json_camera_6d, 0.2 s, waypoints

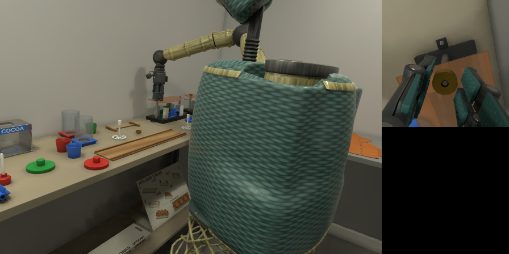R -198 -180 1533, -9 96 26, -40 -28 88, 36. Base. Camera 404, 10 -96 -26
{"arm": {"position": [-0.198, -0.180, 1.533], "rotation": [-0.913, 0.023, -0.406, -0.396, -0.275, 0.876], "gripper": 0.036}, "base": [0.000, 0.000, 0.000]}

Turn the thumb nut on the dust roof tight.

{"arm": {"position": [-0.199, -0.179, 1.532], "rotation": [-0.631, 0.149, -0.761, -0.770, -0.237, 0.592], "gripper": 0.036}, "base": [0.000, 0.000, 0.000]}
